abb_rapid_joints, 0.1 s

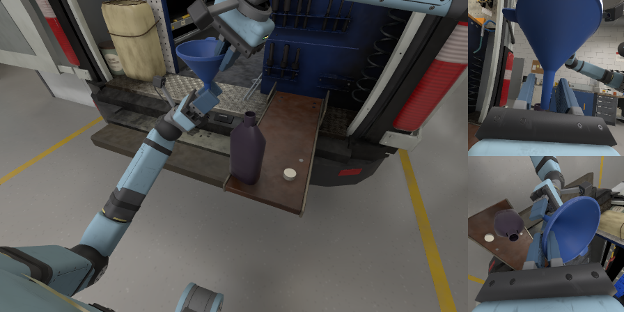R joints 108 1 -87 83 -75 65 -86, 529 210 377, 9 50 -86, 15 85 50, 9. L joints 13 21 -2 111 143 -50 101, 540 249 291, 21 -74 64, -96 -29 -1, 38. Torso joints 143. Camera 143 31 517, 67 27 -69, 38 -93 0
T_ROB_R: MoveAbsJ [107.6,0.6,-87.4,83.0,-74.8,64.6,-86.3], vmax, fine, tool0;
T_ROB_R: g_MoveTo 9.0;
T_ROB_L: MoveAbsJ [13.4,21.1,-2.2,111.3,142.7,-50.1,101.3], vmax, fine, tool0;
T_ROB_L: g_MoveTo 37.9;
Set_torso [143.3];

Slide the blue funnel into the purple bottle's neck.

T_ROB_R: MoveAbsJ [107.5,0.7,-87.3,83.1,-74.8,64.5,-86.3], vmax, fine, tool0;
T_ROB_R: g_MoveTo 0.3;
T_ROB_L: MoveAbsJ [13.4,21.2,-2.2,111.4,142.7,-50.1,101.4], vmax, fine, tool0;
T_ROB_L: g_MoveTo 44.6;
